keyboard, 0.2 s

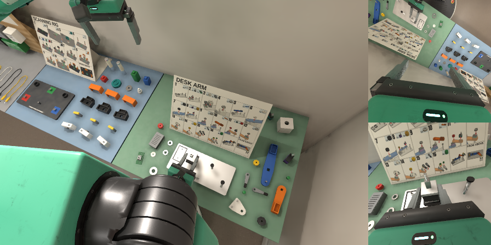R -71 905 244, 40 41 82, 90 1 -44, 42. L -227 380 439, 0 100 0, -99 0 11, 110. Base. Camera 968, -10 90 42, 99 11 0

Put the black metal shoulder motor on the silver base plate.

R> f5 x10
